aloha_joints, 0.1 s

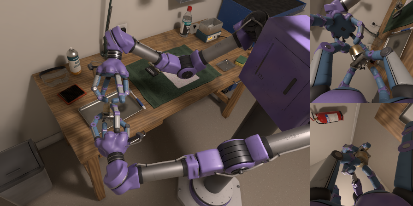R joints 39 14 84 102 -123 -127, 713 -175 292, 26 71 -66, -94 3 -34, 14, tips 0 -17 163, 143 0 161, 0 17 163, -143 0 160. L joints 52 -9 30 -126 101 123, 727 -129 255, -4 -100 0, -95 4 -32, 38, tips 0 27 176, 60 0 179, -3 -30 178, -59 0 178. Camera 782 438 993, -27 -61 -75, -95 30 10
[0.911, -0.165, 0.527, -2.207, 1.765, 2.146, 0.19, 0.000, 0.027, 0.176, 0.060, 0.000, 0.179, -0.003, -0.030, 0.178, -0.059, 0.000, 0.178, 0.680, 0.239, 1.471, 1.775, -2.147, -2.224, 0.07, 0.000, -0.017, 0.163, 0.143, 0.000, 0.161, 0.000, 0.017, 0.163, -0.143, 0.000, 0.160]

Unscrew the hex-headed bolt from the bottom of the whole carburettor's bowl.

[0.911, -0.165, 0.528, -2.206, 1.765, 2.146, 0.12, 0.000, -0.001, 0.160, 0.059, 0.000, 0.179, -0.001, 0.021, 0.135, -0.059, 0.000, 0.178, 0.679, 0.239, 1.472, 1.773, -2.146, -1.801, 0.07, 0.000, -0.017, 0.163, 0.146, 0.000, 0.158, 0.000, 0.017, 0.163, -0.147, 0.000, 0.157]
